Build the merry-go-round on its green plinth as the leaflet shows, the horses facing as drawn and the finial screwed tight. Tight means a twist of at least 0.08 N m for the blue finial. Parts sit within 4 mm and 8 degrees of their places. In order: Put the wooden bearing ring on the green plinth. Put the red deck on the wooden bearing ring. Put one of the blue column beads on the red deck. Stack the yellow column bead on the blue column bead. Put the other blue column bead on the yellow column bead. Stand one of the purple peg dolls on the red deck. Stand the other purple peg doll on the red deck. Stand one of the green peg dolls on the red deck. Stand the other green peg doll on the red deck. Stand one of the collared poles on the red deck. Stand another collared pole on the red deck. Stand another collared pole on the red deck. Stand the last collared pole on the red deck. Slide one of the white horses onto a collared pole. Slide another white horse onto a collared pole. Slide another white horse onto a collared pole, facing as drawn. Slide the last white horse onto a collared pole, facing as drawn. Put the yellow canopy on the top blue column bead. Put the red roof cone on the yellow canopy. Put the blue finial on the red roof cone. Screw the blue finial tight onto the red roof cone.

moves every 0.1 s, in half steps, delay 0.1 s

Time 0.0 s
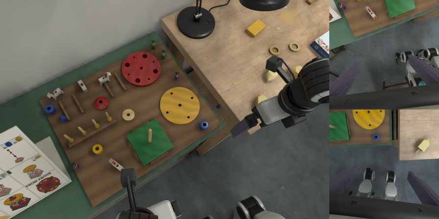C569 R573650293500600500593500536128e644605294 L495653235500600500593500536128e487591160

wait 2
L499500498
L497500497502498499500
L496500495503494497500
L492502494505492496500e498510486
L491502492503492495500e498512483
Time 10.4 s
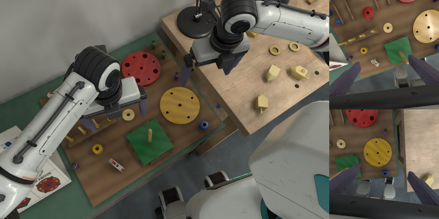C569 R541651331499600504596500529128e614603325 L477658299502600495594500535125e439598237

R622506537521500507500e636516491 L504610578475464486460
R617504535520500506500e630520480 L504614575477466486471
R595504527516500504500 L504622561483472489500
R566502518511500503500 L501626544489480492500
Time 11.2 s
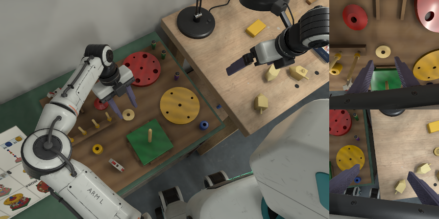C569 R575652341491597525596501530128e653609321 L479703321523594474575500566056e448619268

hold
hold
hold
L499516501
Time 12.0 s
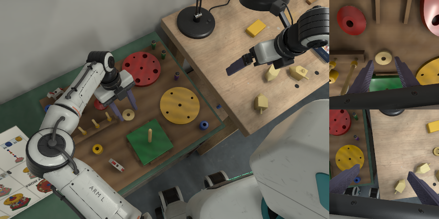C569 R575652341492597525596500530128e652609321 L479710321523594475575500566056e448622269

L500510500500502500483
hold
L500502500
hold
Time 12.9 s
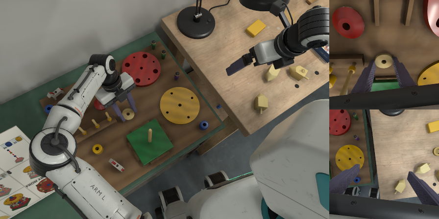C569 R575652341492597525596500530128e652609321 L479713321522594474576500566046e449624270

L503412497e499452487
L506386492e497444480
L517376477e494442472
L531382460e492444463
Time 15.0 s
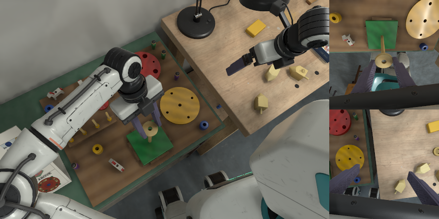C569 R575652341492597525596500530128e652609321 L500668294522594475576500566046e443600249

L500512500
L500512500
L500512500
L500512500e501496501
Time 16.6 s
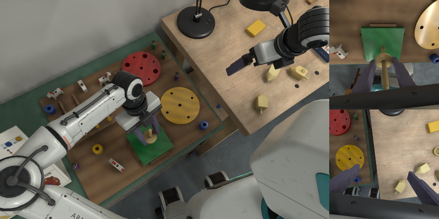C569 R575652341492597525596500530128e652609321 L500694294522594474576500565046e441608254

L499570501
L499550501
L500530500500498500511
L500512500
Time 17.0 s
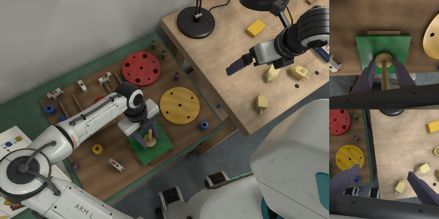C569 R575652341492597525596500530128e652609321 L500707294523594474576500566046e441614257

L500502500501500501500
L500500500
hold
hold
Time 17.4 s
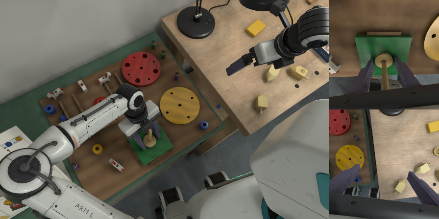C569 R575652341492597525596500530128e652609321 L500708294522594475575500566057e441615257

R480514508501492501488 L493488513503510503540
R456532518503484500500 L486476531506524506540
R428554527504474501500 L472478565514546508539e528482534
R407570534506464503500 L456488595523568511500e534484540
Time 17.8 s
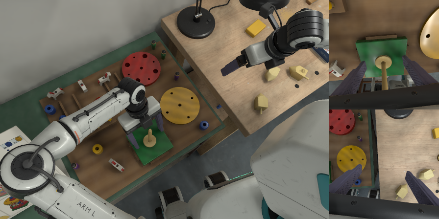C569 R569657344490596525593500538116e649610323 L498705299516596475583500555107e443614259

R397578538506460503500 L452492610527578510500e531494537
R393578540506458506500 L453490615530582507500e521502527
R391578538506458506500 L456490617533584501500e510510516
R391578538506458506500 L458490619534582497500e500516506
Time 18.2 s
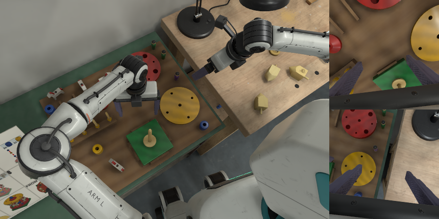C569 R546674352480595524577500564116e635618329 L487703323500600491600499498116e449612267

R391580538506460506500 L460488619531582492500e499526507
R394578538506460508500 L462488617530582487500e500536511
R401572537506462508500 L468490606527576484500e503554517
R408566533504466507500 L472488596523568483500e514568525
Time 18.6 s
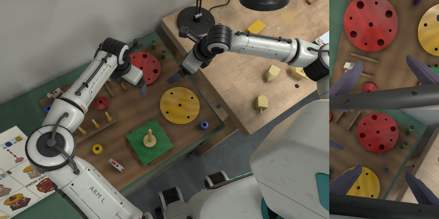C569 R523692360471594519554500584116e618629331 L479700348510599511580499440116e450618270

R422554527506470506500 L477504574517554486500e524566530
R441542523504476504500 L486528545513534490500e523548525
R463526514503486503500 L493530524507516496500
R483510506
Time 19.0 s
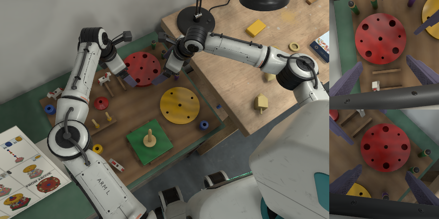C569 R508703366465593514536500593116e602637329 L475703362524596515554500416116e455631276

hold
L500500500
L499502501500500500500
hold
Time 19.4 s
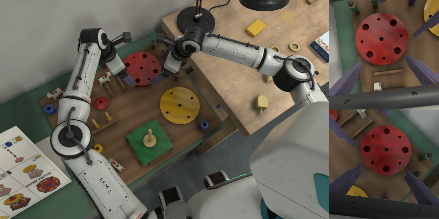C569 R507703366464592514535499594116e600639328 L475703363524596516553500415116e456632277

R500504500 L500506500
R500526500499500501500 L500526497
R500546500 L499546496
R499546499 L499546499
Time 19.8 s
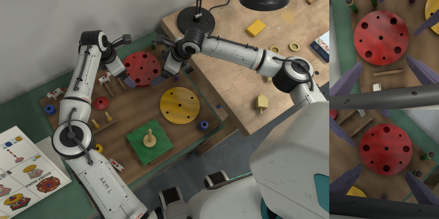C569 R507707366464592513535500594116e600640328 L475707362524596515553500415116e456634277

R497532500e496510496 L500534500
R493516501 L508516503
R489504503 L513506504
R486502500 L513502504
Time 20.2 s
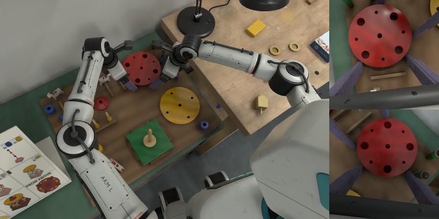C569 R506713366464592513535500594116e599643327 L476713363524596515553500415116e457637278

R486500500 L513500501
hold
R490494499 L514494500
R490478499 L514476500
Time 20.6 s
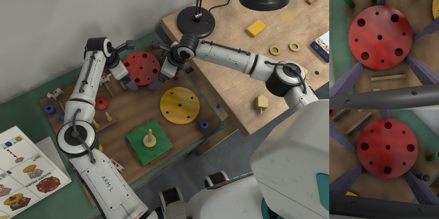C569 R505713366465593513535500594117e596643326 L476714363523596516555501416118e457637278

R492456494 L514456494
R494434475 L516438476
R496424453 L518428453
R497422435e533456513 L520428435499504496497e448458445
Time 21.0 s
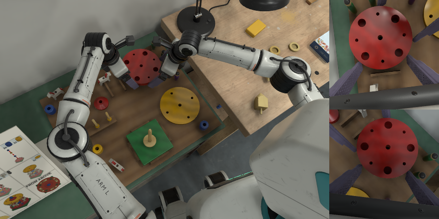C569 R505704363465593514536500593117e598639327 L477704360523596516555501416118e454633276

R500426421e533456510 L521430422e448460436
R501430417e527460507 L523432415e452464432
R500430415e520462503 L523432415
R500430415e511462500 L523432415499506496500
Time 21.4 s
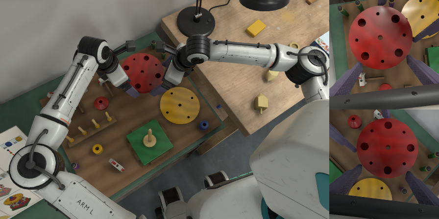C569 R507689347465593514536499593117e605630329 L478689343522596517555502417118e443624262

R501428417e510462499 L523432415
R501430414e501460496 L524432414
R501432414e500460494 L523434415497506494496
R501440411e496464493 L523442412497506494508
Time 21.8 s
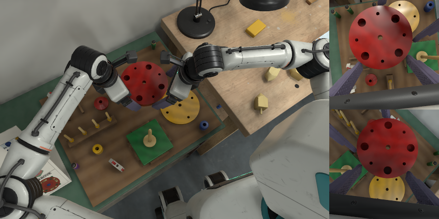C569 R509674329465593514536499593117e607621329 L481675326522596517555502416117e436618248

R501452408e492468492 L524454408
R503468404e486476492 L525470404
R501484402e483480492 L524486402500506494490
R501494402 L524494402
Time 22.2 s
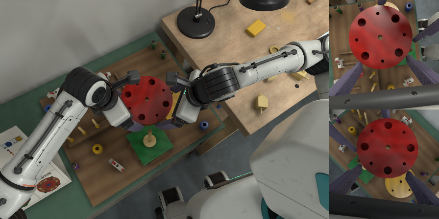C569 R512666309465593514536499593118e605614327 L483666306522596516555501416116e431617233

R500496407 L523498407
R499498425 L521500425
R496498448 L518500448
R492496472500496506497 L518500473499506496504
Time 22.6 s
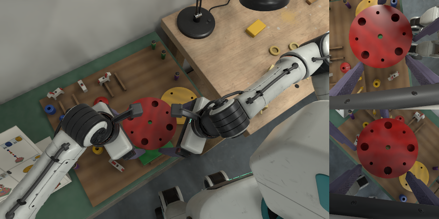C569 R514666291466593515537499593118e599610325 L485666288522596517555502416111e429621218

L516500490
hold
hold
hold
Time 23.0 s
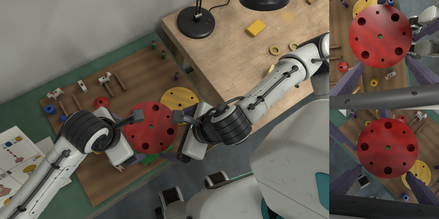C569 R514666290466593515537499593116e598609324 L486666286522596516555501416117e429622216

hold
hold
R489498497497494506500 L511500497497506494500
R490500496493492507500 L513502493494502492500
R492502497489488508500 L516506490490500490500
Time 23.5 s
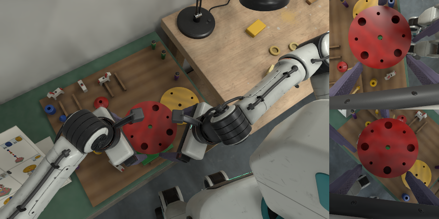C569 R514666289466593514537500593116e598609324 L486666286523596516556500417117e429622216

R492504497492490508500 L514510492493502490500
R493508496 L511510497
R493506496 L507508499500506497500
R494502497
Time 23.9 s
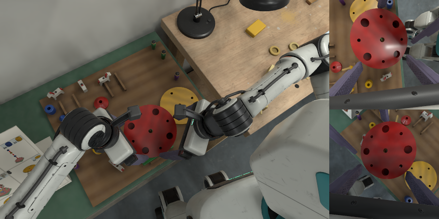C569 R514668289462592508534506594116e601613326 L486668285527596512558494419117e429623216

hold
R500500500500500500500 L500500500500500500500
hold
hold
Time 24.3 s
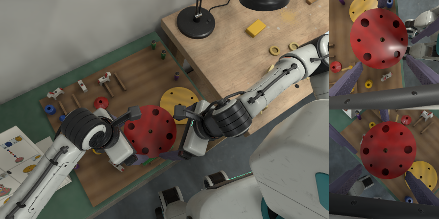C569 R514668289463592508535506594115e601613326 L486668285526596512558494419116e429623216

hold
hold
R496488499500496503500 L506490497500504497500
R494480497500494503500 L510482496500508497500
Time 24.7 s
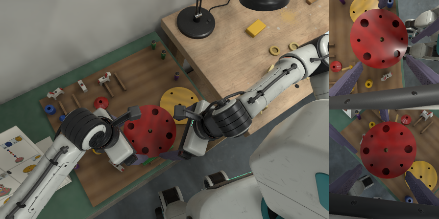C569 R514668289463592508534506594115e601613326 L486668285526596512558494419116e429623216

R494484497500494503500 L511486497500506497500
hold
hold
hold
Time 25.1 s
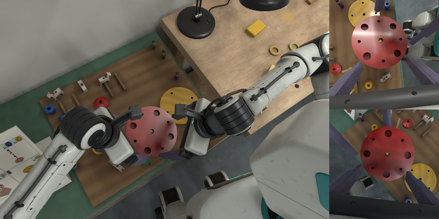C569 R513666289461592507531506595115e601613326 L488666285528595511556494417116e429622217

R506502508504486496500 L500500500500504500500
R510506516507470493500 L499500499500508500500
R513508521508462492500 L496502499501510501500
R516510524510460490500 L496502499503510503500
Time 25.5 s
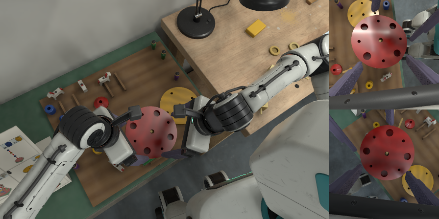C569 R514666290463593505521503598115e602614327 L487666285528595511553494416116e429622217

R516510524513460490500 L497502497504510504500
R513510524514462492500 L497504497507508504500
R510518518511470494500 L499506499510506504500
R506528511507480496500 L499506499511506506500
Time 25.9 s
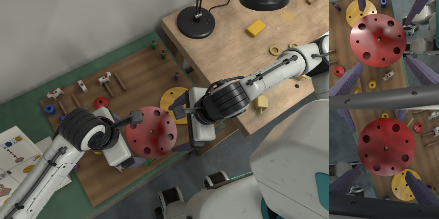C569 R517668296468595503490493599115e604616328 L486667284526596512548499412116e429623216

R501532507504490499500 L500508500513504507500
R499528501 L500508500513502507500
R499516499 L500506500510502504500
R500504500500500500500 L500504500508502503500
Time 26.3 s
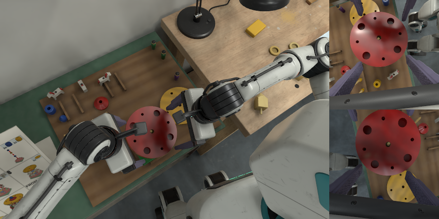C569 R518675297469595503480490598115e605620328 L486668284521595521546510411116e429624212

L501504501506500503500
hold
L503502500500500500500
hold
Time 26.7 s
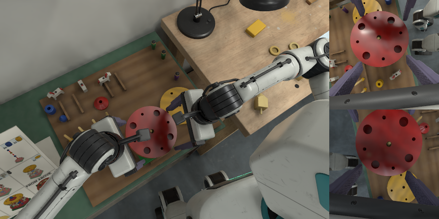C569 R518675297469595503480490598115e605620328 L486669285519595526545515412116e429625210

L501500499
hold
L501500499500500500500
R493498499501500501500 L504502501503496500500
R489496497503500500500 L507504504504492499500
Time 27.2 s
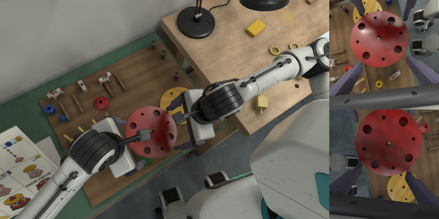C569 R517675297469595504480490598115e605620328 L486669285518595526546515413116e429625210

R489498497503500500500 L508504503503494500500
R492498497 L508502503
R490498496 L511502503
R489496494 L514502503
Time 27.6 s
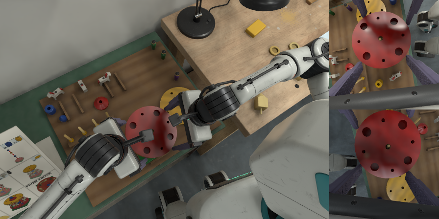C569 R516675297470595506481488598116e603619328 L487670285516594529551517416116e429625210

R487496493
hold
hold
R489494494496496504500 L511504503497504494500
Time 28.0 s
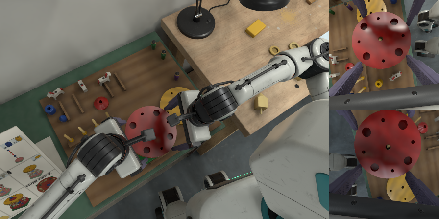C569 R516675297471596506482488598116e601619327 L487670285515595529551518416117e429625211

R487492496493496504500 L510506504494504492500
R487492496493496504500 L510506504492504492500
R487490496494496506500 L510506504492504492500
R487490496494496506500 L510506504494504492500
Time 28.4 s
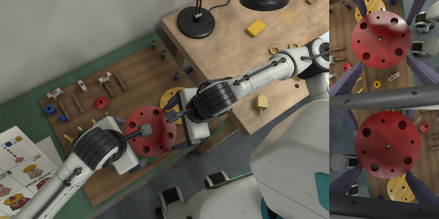C569 R516674298472596503481492598117e602619328 L486670286518595525552512416117e429625212

R487492496493494504500 L510506504494504492500
R487492496493496504500 L511504503493504493500
R489492494492496506500 L511504503493504493500
R487490496492496506500 L511504503493504490500
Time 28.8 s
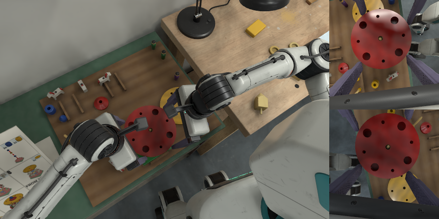C569 R515674298473596498480496598117e602620328 L486671286520596519553506416117e429624214

L510504501494504492500
hold
R489496494497496506500 L511500503500506494500
hold
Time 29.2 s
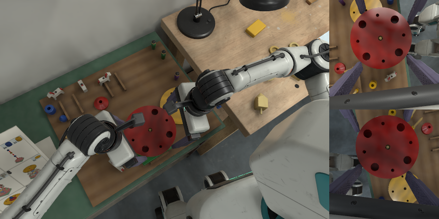C569 R515673298473596496480499598117e602621328 L486672286523596516554501416117e429624215

L511500503
L511502503
R489506494 L513510501
R489518494e501508501 L513520501
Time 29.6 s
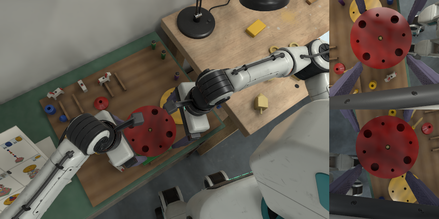C569 R515673298473596495480499598117e602621328 L486672286523596515554501416117e429624215

R489534494 L511536503
R487548493 L511550503
R487560493 L511562503
R487566493 L511570503
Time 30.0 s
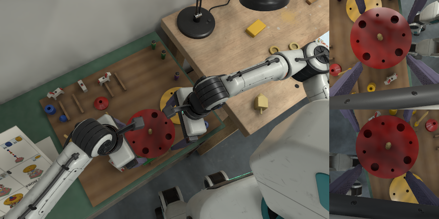C569 R515683298473596495480499598117e603624328 L486682286523596516554501416117e429627214

R487568493 L511572503
R487568493500498506500 L511570503
R487562493 L513564501
R487552493e500526500 L513556501e500504506
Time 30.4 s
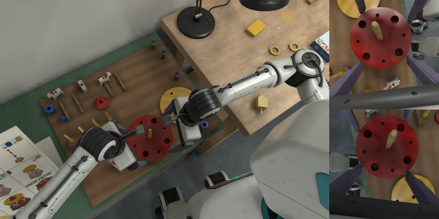C569 R515698298473596496480499598117e603633329 L486697286523596515553501415118e429630213

R486536494 L513540501
R486520494 L511524503
R487508493 L513512501
hold
